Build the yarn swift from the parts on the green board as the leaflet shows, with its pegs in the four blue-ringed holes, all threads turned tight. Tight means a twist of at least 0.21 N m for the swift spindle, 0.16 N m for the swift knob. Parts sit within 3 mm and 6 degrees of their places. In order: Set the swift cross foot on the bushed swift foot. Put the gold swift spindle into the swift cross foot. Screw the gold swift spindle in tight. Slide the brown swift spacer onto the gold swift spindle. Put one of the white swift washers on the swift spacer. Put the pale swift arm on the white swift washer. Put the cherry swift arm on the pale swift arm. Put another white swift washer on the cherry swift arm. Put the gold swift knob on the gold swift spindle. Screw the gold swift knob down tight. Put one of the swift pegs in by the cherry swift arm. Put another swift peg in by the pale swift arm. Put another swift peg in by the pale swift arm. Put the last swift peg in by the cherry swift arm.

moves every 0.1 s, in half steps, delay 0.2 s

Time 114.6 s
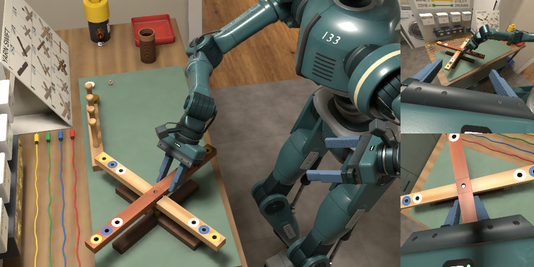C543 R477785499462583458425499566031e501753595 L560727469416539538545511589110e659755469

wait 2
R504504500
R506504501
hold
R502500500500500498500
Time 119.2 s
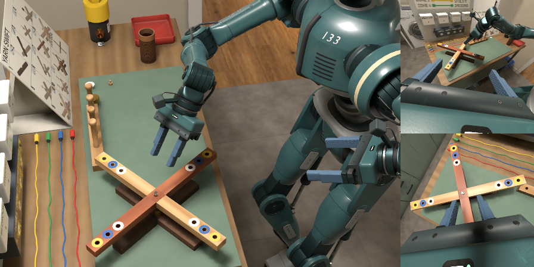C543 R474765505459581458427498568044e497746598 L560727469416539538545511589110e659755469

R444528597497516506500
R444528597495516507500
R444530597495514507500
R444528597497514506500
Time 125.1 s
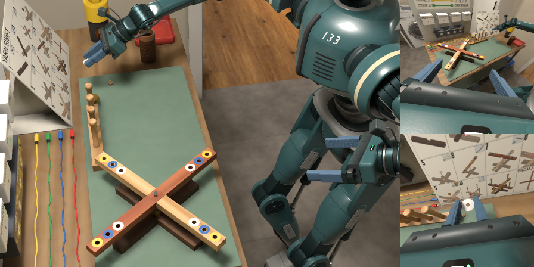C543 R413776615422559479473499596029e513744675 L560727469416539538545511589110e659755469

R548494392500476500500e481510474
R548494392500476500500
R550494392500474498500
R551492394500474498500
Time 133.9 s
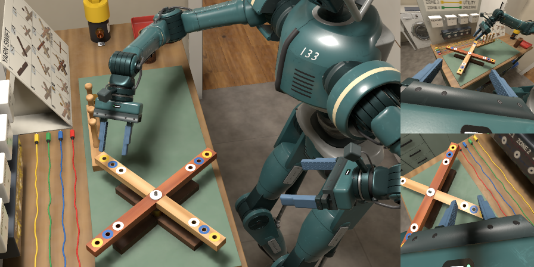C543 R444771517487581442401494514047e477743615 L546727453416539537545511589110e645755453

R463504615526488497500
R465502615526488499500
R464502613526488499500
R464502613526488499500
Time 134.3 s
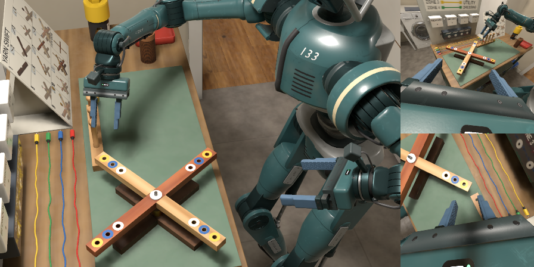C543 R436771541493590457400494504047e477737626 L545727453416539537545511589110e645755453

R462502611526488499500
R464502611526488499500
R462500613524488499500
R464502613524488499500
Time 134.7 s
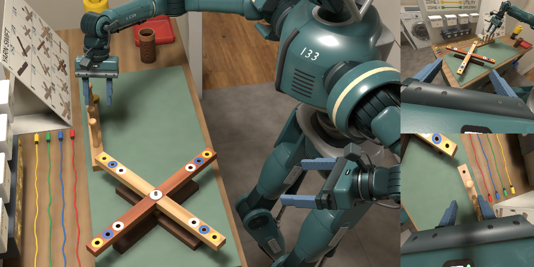C543 R428771564496596473400494493047e479733633 L546727453416539537545511589110e645755453

R464504611526490499500
R466512606526490499500
R468530592522490498500
R474552573516492498500
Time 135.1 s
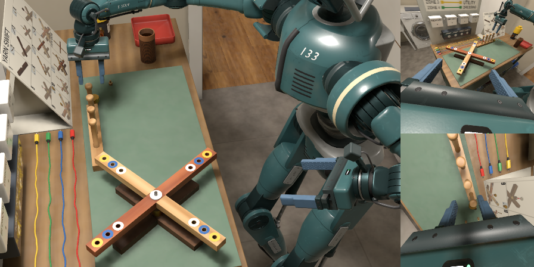C543 R421772588499600491401497484047e480729638 L546727453416539537545511589110e645755453

R485570546510496501500
R493574523506498501500
R497566508
R498552500
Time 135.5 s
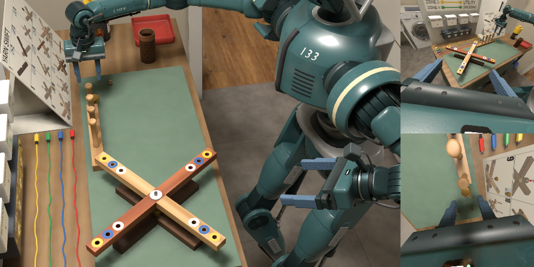C543 R417783602500600501402500479047e481730639 L545727453416539537545511589110e645755453

R500534498
R500520498
R500508500
hold
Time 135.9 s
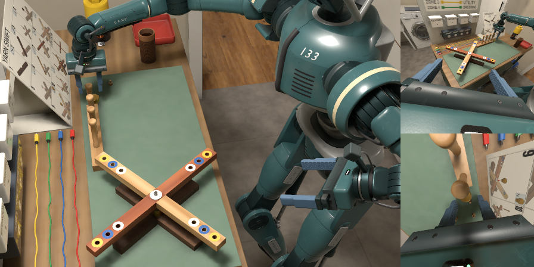C543 R416793602500600502402500479047e481735638 L545727453416539537545511589110e645755453

R500500500
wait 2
R504518500498500498500
R508536501
R508544501
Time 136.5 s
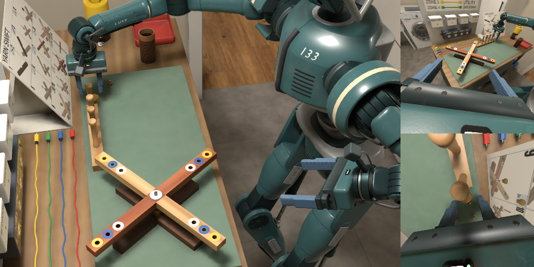C543 R416794602500600502402500479047e481735638 L545727453416539537545511589110e645755453

R502538502
R500528500
R500516498
hold
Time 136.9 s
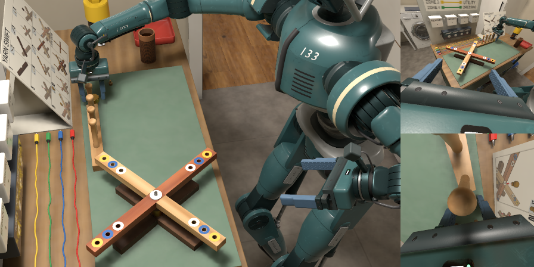C543 R418802603501600501402501479047e482738638 L546727453416539537545511589110e645755453

R500502502
R500500502498500500460
R500500502498500500460
R500500500500500500460
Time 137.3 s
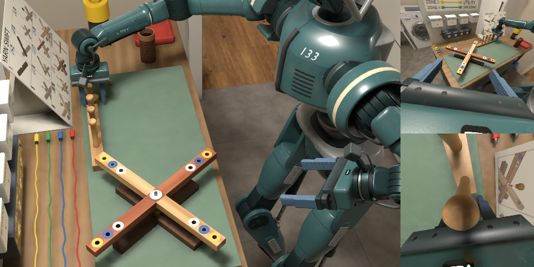C543 R418804602501600501402501479047e482739638 L546727453416539537545511589110e645755453

R500500498500500500465
hold
hold
hold
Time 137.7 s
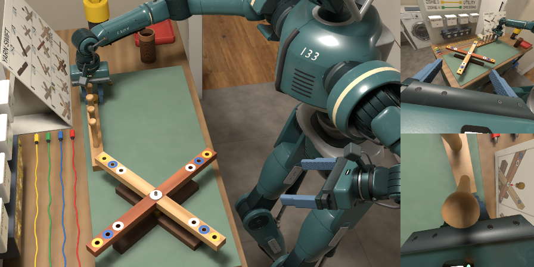C543 R418804602500600500402501479032e482739638 L546727453416539537545511589110e645755453

hold
R500482500
R500464500
R500452500
R500450500
R500450502
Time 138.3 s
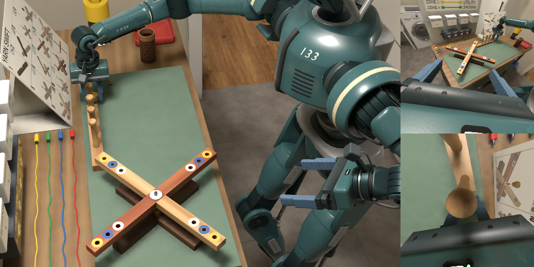C543 R418801602501600500402501479032e482738639 L545727453416539537545511589110e645755453

R500448502
R500448500
R502444498
R509432487
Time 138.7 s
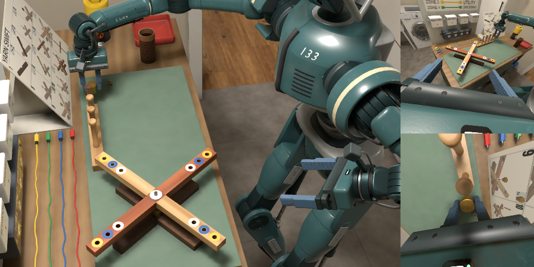C543 R418790603500600500402500479032e482734640 L545727453416539537545511589110e645755453

R515422472
R528432445
R541456421
R550480406
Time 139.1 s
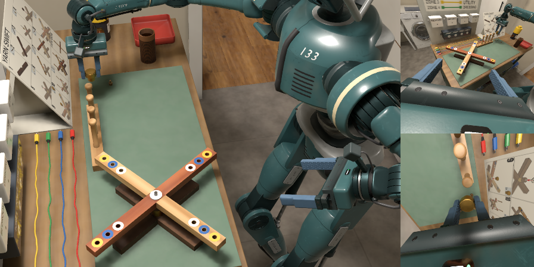C543 R419776600500600500402500479032e481729640 L545727453416539537545511589110e645755453

R549494402
R551502400
R551502400
R549502402
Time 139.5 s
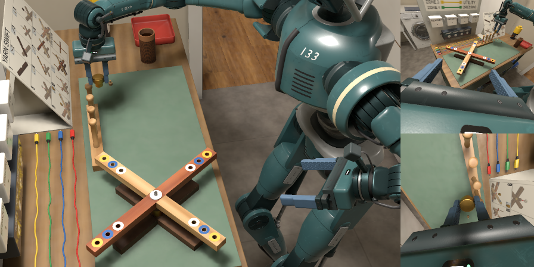C543 R428770581500600500402500479032e479728635 L545727453416539537545511589110e645755453

R549502402
R549502402
R549500402
R551500402
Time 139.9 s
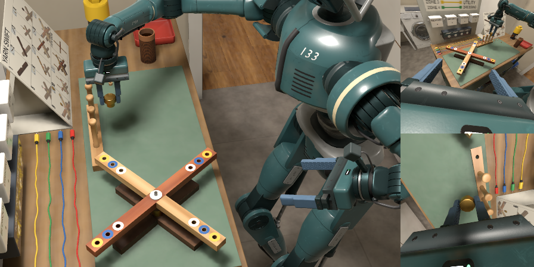C543 R439771560501600500402501479032e475730623 L545727453416539537545511589110e645755453

R551502402
R550502404
R549502402
R549500402
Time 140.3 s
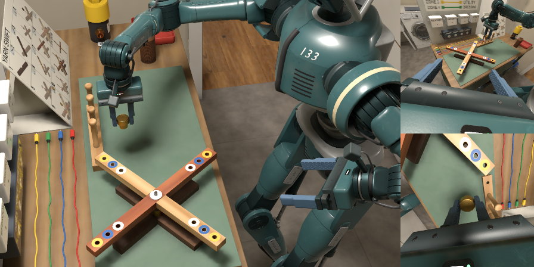C543 R450771539501600500402501479032e474730608 L545727453416539537545511589110e645755453

R551500402
R549500402
R549502402
R550502404
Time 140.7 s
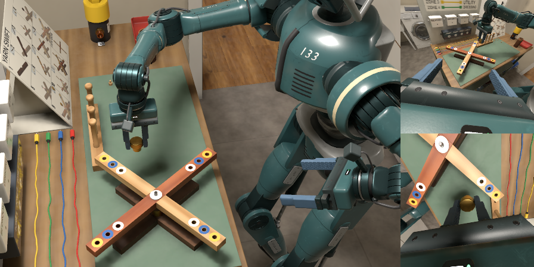C543 R460771518501600500402501479032e476729590 L545727453416539537545511589110e645755453

R546502410
R533508434
R520516460
R508516483
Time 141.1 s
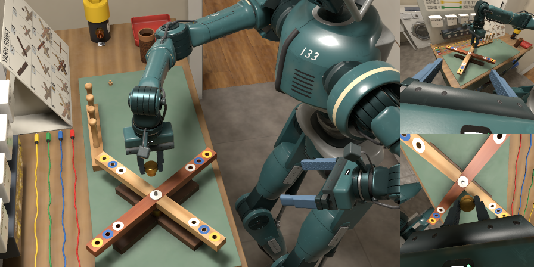C543 R470772498501600500402501479032e483727571 L545727453416539537545511589110e645755453

R502514496
hold
hold
hold
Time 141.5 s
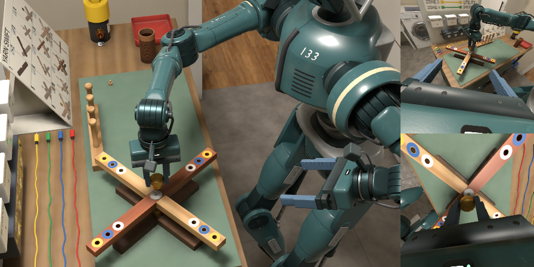C543 R473775493501600500402501479032e485728566 L545727453416539537545511589110e645755453

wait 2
R496506496498498500500
R493512495
R496516496
R498514498498500500500
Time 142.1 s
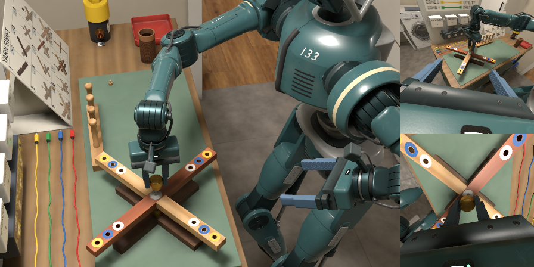C543 R472776493501600499402500478032e485728566 L546727453416539537545511589110e645755453

R500512500
R500510500
R500506500
hold
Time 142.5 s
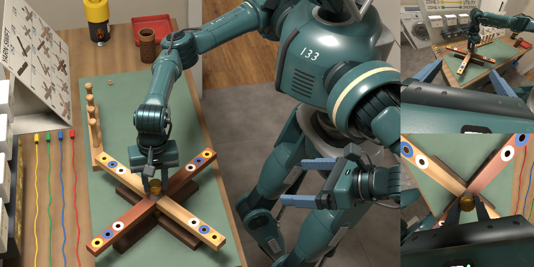C543 R472779492500600498402500478032e485730566 L545727453416539537545511589110e645755453

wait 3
R500502500
R500504500
R500506500
R500506500500508500500
R500502500500546500500
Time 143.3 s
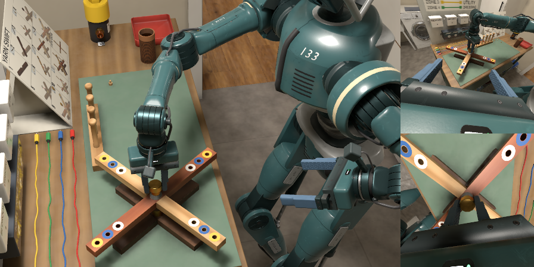C543 R472780492500600498402500478032e486731566 L546727453416539537545511589110e645755453

R500502500500586498500
R500502500500606498500
R500502500500610496500
R500502500498612496500e504518498
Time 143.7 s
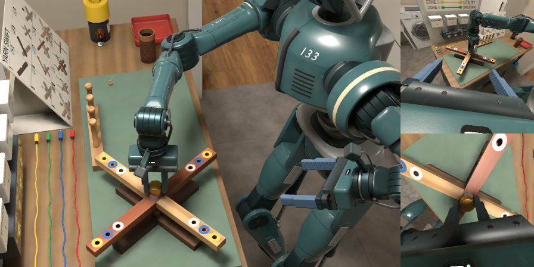C543 R472781492500600498400500509032e486731566 L546727453416539537545511589110e645755453

R500502500498612496500
R500502500498614496500
R500502500495612494500
R500502498496612496500
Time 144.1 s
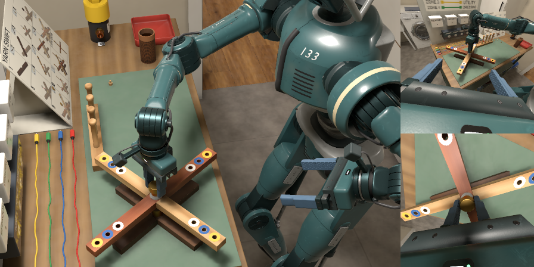C543 R472781492499600499438500578032e487734566 L546727453416539537545511589110e645755453

R500502498496612496500
R500502498496612496500
R500500498498612498500
R500500498498610498500
